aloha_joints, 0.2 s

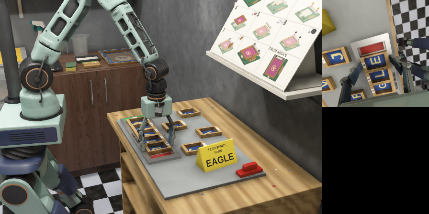R joints -12 32 -32 120 29 36 37, 433 -108 40, 1 1 -100, -98 -21 -1, 96. Torso joints 378. Camera 256 -1281 723, 15 90 -41, 99 -16 0
[-0.203, 0.551, -0.560, 2.087, 0.512, 0.630, 0.651, 0.70, 0.378]

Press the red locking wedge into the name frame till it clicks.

[-0.232, 0.510, -0.595, 2.081, 0.472, 0.675, 0.685, 0.70, 0.378]
